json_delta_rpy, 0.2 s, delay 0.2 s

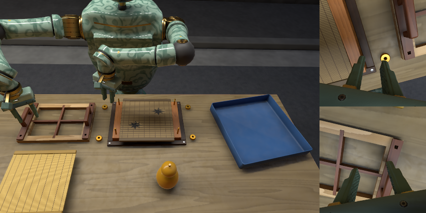R 477 -374 99, 11 6 -99, 44 -90 0, 49. L 380 -64 100, 10 -7 -99, -48 -87 1, 28. Base. Camera 1026 94 800, -65 7 -76, 5 100 5

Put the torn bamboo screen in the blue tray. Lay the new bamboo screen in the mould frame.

{"right": {"position": {"x": 27.5, "y": 17.0, "z": 1.4}, "rotation": {"roll": -1.0, "pitch": 1.0, "yaw": 11.8}, "grip": 0.26}, "left": {"position": {"x": -11.3, "y": 36.8, "z": 1.0}, "rotation": {"roll": 0.9, "pitch": 0.7, "yaw": -11.2}}}
